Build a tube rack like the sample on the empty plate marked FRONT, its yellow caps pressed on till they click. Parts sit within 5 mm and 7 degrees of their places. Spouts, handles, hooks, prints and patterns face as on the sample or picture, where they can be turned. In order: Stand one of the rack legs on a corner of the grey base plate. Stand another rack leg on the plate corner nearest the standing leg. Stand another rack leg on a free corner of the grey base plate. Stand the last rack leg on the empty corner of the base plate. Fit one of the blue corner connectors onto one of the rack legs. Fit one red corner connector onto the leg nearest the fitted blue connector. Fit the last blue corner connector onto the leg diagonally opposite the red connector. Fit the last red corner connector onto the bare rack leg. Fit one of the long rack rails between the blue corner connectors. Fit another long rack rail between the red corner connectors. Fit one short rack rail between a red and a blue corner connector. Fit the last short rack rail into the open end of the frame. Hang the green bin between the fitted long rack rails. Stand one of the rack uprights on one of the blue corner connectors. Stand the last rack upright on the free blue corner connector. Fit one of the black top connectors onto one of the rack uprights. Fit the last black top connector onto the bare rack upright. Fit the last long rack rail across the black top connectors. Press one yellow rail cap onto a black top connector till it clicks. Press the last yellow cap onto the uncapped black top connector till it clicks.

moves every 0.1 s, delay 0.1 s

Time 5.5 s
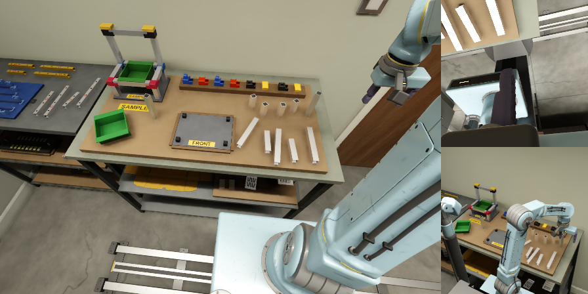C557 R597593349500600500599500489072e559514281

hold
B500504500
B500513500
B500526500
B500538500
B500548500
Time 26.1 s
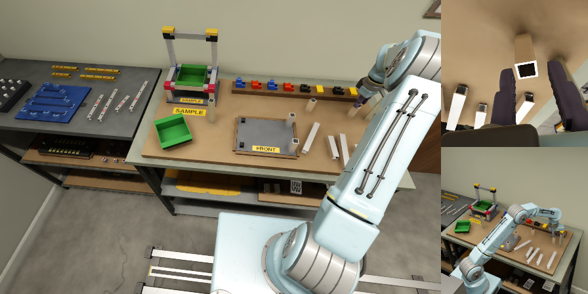C557 R633643392500600500590500545031e593555329

R501513501
R500507500
hold
hold
R500500500500500500480
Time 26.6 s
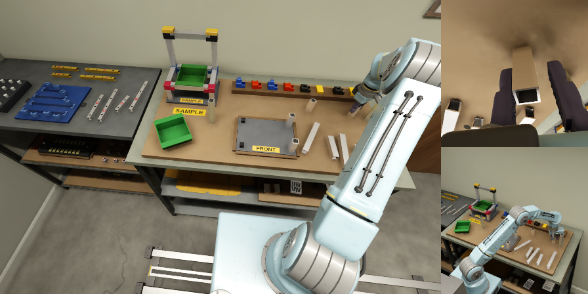C557 R633649392500600500590500545031e595558330

hold
hold
hold
hold
hold
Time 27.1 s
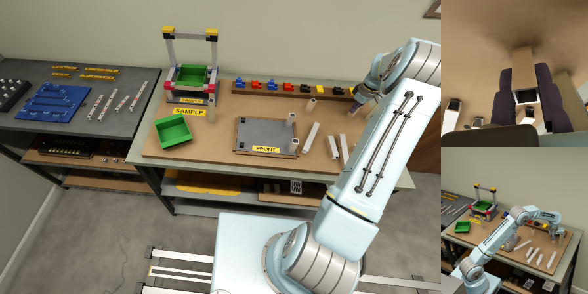C557 R633649392500600500590500545019e595558330

R500499500
R500494500
R499488499
R494478497500499500500
R486471495500496500500
R472472490500493500500
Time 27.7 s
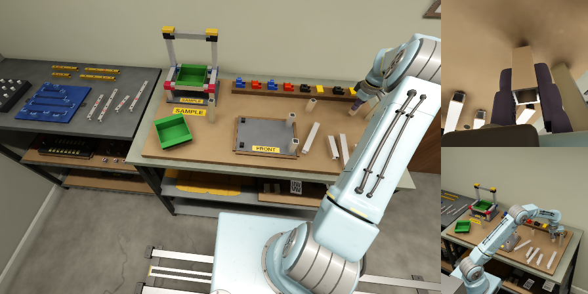C557 R632643391500600500589500545019e593555328

R460476486500490500500
R452482483500488500500
R451489482500487500500
R449493482500487501500
R450494482499488501500
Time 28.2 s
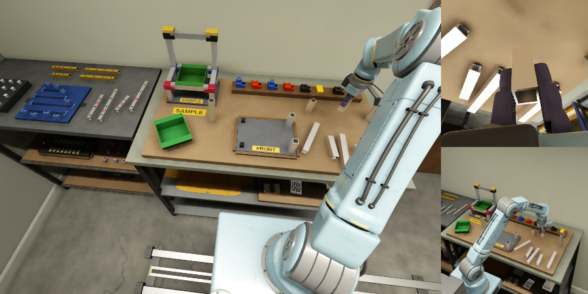C557 R610632384500600501579500561019e581538319

R449494482499487500500
R450494482500487500500
R451494482500488500500
R450494482500488500500
R451494483500488500500
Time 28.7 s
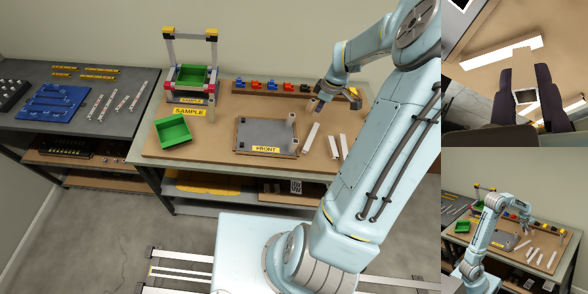C557 R582628374500600500562500578019e568527309

R450494482500487500500
R450494482499487500500
R450494482499487500500
R449494482500487501500
R450494482500488501500
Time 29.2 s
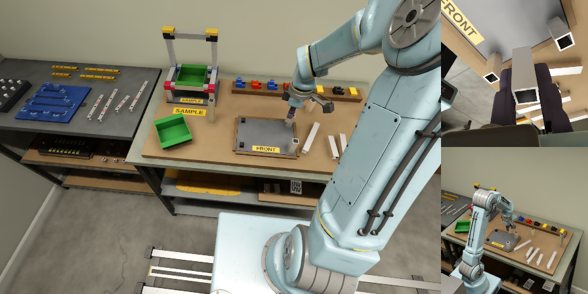C557 R555625364500600500541500591019e557521300

R450496482500488500500
R451500483500487500500
R453510484500488500500
R458521486500490500500
R470529489499492501500
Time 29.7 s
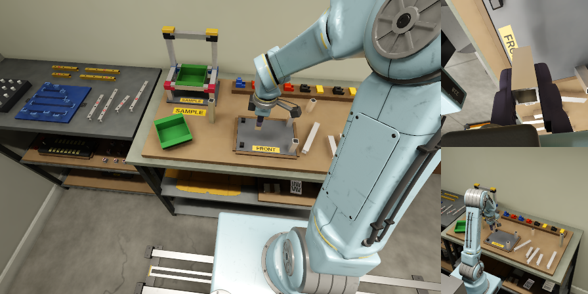C557 R528625354500600500519500598019e548518296

R485530494500496501500
R494525498
R497517500500499500500
R500507500
hold
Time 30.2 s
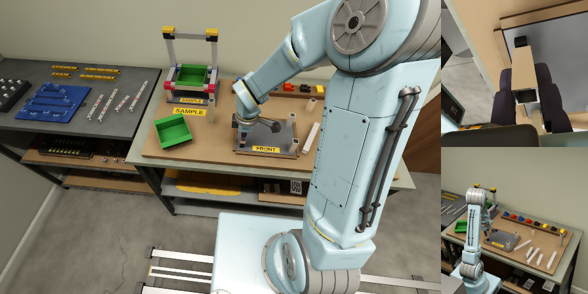C557 R519639351500600499511501599019e544523306

hold
R500500500
R500501500
R499506500
R499511500
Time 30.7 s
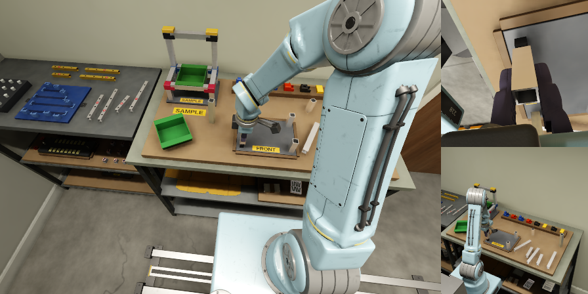C557 R519640351500600500510500599019e544523306

R499515500
R500516500
R500516500
R500516500
R500511500
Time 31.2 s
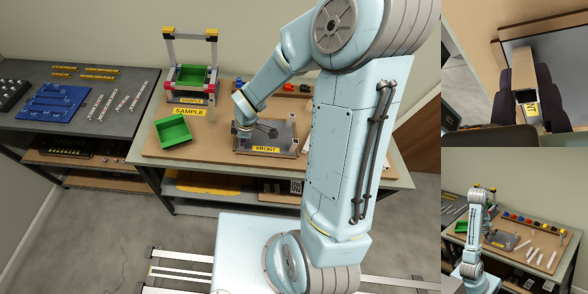C557 R518646351500600500511500599020e542526311

hold
R500510500
hold
R500509500
R500505500
R500501500499500499510
R500500500499500499509
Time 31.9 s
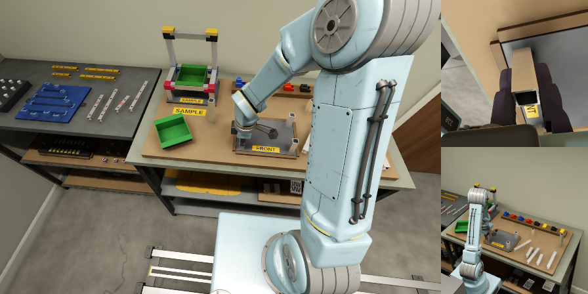C557 R518646351499600500511500599019e542526311

hold
R500500500500500500500
R500499500
R500495499
R500491498
R500491498
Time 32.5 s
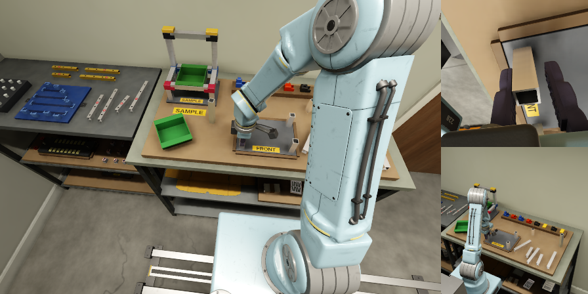C557 R518646350500600499511501599028e542526311

R500492499
R500488500
R502482501
R511477507500498500500
R523476514500496500500
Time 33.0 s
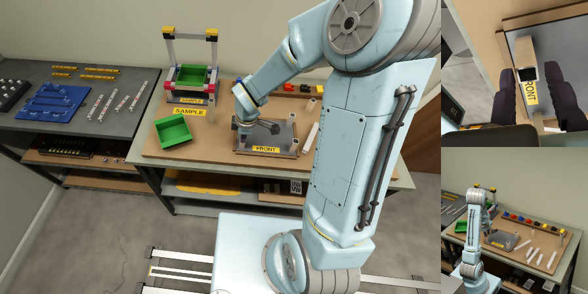C557 R519639350500600499511501599028e544523305

R535483521500494500500
R543490527500492500500
R547496529500491500500
R546499529500491500500
R547500529500491500500
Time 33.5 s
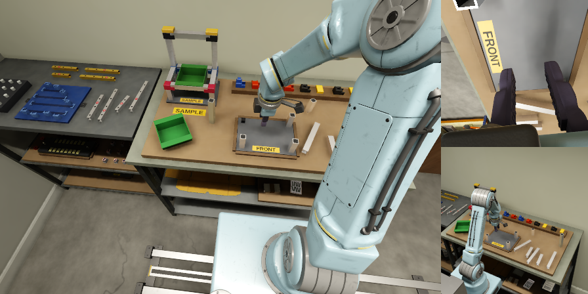C557 R538630362500600500498500600028e554522304

R546501529500491500500
R546500528500491500500
R547500529500491500500
R547500529500491500500
R546501529500492500500
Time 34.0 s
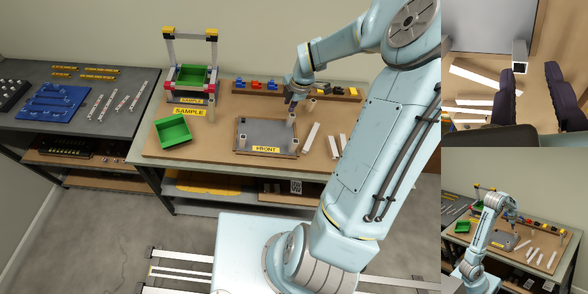C557 R564630378499600500481500598028e569529313

R547502529501492500500
R545505528501491500500
R539510525500492500500
R532515520500494499500
R519515512
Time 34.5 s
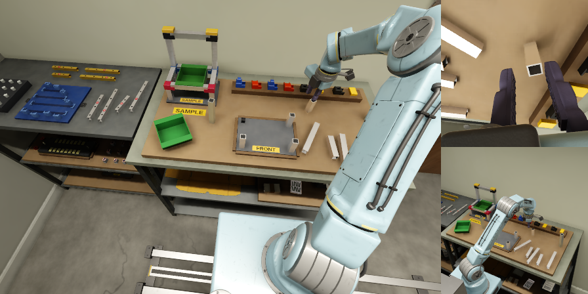C557 R589633393499600500465500594028e582541322

R508512505500498500500
R502506502
hold
hold
hold
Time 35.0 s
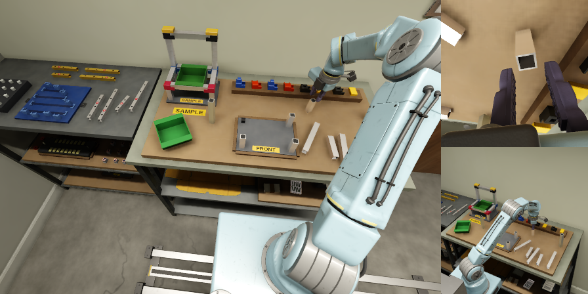C557 R594638397499600499462500592028e586547325

R499505500
R499511500
R499518501
R499521502
R499519502
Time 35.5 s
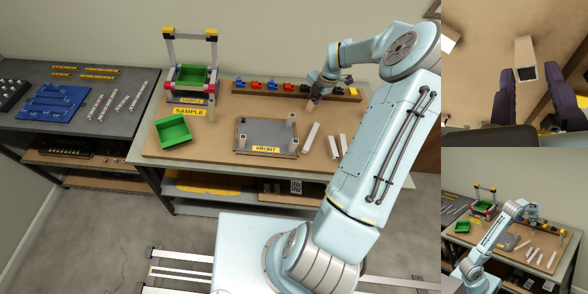C557 R594644397499600499462500592028e586548327

R499513501501500500500
R500507500
hold
R500500501
R500500501500500500483
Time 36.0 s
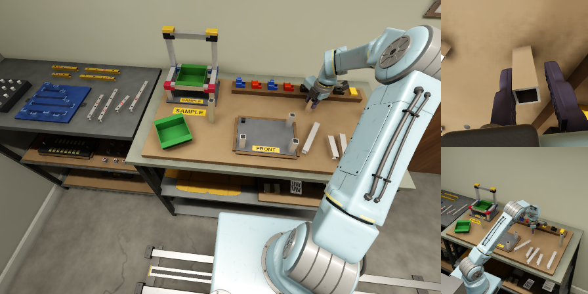C557 R594649397499600500462500592028e587551329

R500500500
hold
hold
hold
hold
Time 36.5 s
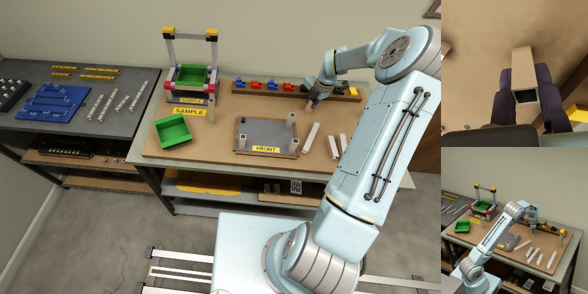C557 R593649397499600500462500592019e587551329

R500499500
R500494500
R497488500500501500500
R488482497500503500500
R476479494500505500500
R463481491500507500500
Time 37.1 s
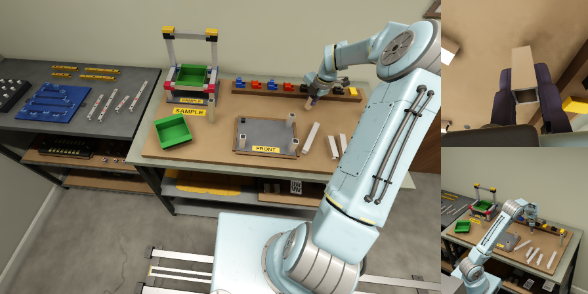C557 R590643397499600500465499594019e585548327

R454487489499509500500
R448490488499510500500
R448493487500510500500e467483494
R448495487500510500500
R448495487500510500500
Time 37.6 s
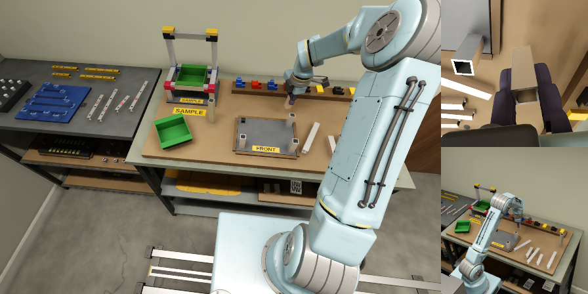C557 R563637390499600500482500598019e570538323

R449495488500510500500
R449495488500510500500
R448497488500510500500
R450499488500510500500
R457505490500509500500
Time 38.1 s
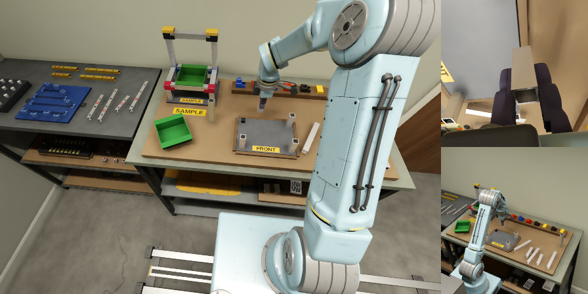C557 R535634383500600500501500600019e554533320

R464511491500507500500
R479513495499504501500
R491511498
R498506500500501500500
hold
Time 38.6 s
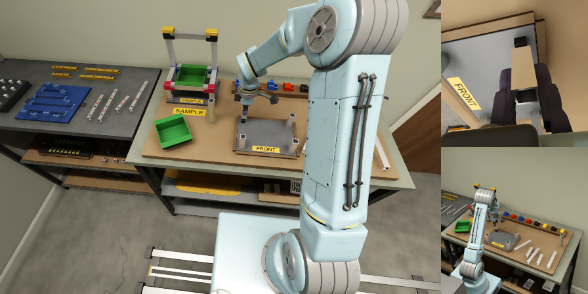C557 R521639380499600499510501599019e545534322

hold
hold
R500506500
R500512499
R500516500
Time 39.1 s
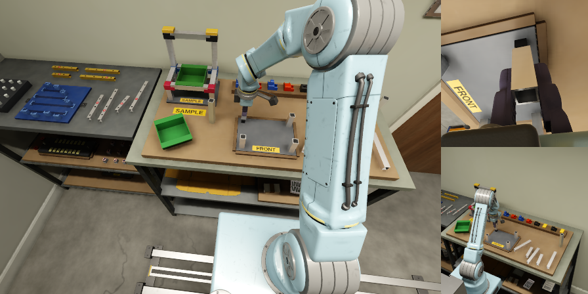C557 R522641380500600499511501599019e544535323

R500516500501500501500
R500516500
R500516500
R500511500
R500511500
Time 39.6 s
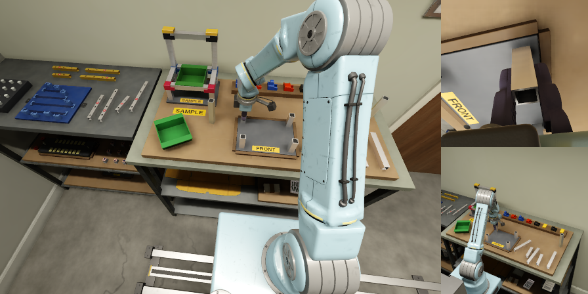C557 R521646381499600501511499599019e544537326

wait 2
R500506500
R500502500499500500510
R500501500499500500509
hold
R500501500
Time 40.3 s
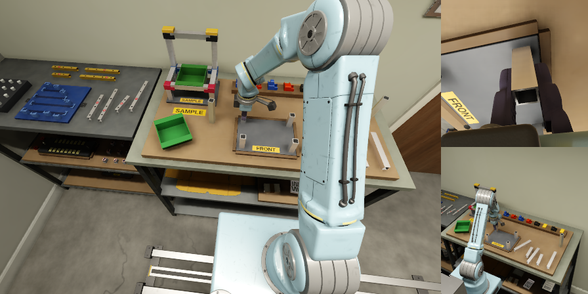C557 R521646380500600500511500599020e544537325

hold
hold
R500500500
R500495499
R500491498
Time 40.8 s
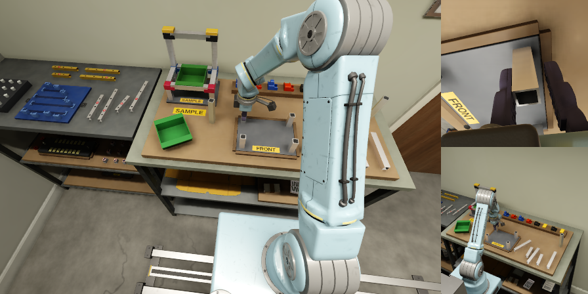C557 R521647380499600500511500599028e544537326

R500491498
R500492499
R500487500
R500482502
R499478513
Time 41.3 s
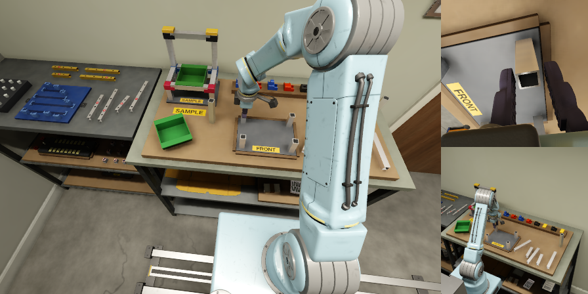C557 R521641379499600500511500599028e545534322

R499477526500500500503
R498483539
R498492547500499500504
R497498553
R498500553500500500500
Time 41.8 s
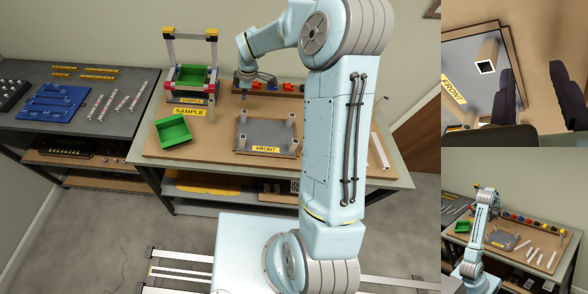C557 R521631395499600500510500599033e545539328

R498502550
R498505548500500500503
R498510542
R498514535
R499515524
